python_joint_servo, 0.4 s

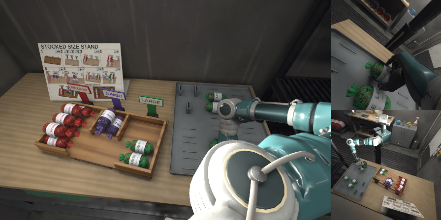R joints 94 129 -128 114 99 -86 -138, 59 -428 867, -1 -1 -100, -51 86 0, 40, tips 15 9 124, 15 84 126, 6 43 74, -10 40 66, -21 39 59. Torso joints 756. Base. Head -55 48. Camera 95 -71 1476, 38 -54 -75, -82 -57 0
arm.servo_j([1.638, 2.243, -2.230, 1.982, 1.725, -1.509, -2.407])
arm.gripper.move(0.040)
arm.move_thumb(0.015, 0.009, 0.124)
arm.move_index(0.015, 0.084, 0.126)
arm.move_middle(0.006, 0.043, 0.074)
arm.move_ring(-0.010, 0.040, 0.066)
arm.move_little(-0.021, 0.039, 0.059)
torso.move(0.756)
base.move(0.000, 0.000, 0.000)
head.move(-0.960, 0.838)

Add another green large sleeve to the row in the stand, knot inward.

arm.servo_j([1.642, 2.236, -2.247, 1.974, 1.721, -1.494, -2.410])
arm.gripper.move(0.033)
arm.move_thumb(0.015, 0.012, 0.124)
arm.move_index(0.015, 0.078, 0.126)
head.move(-0.958, 0.837)
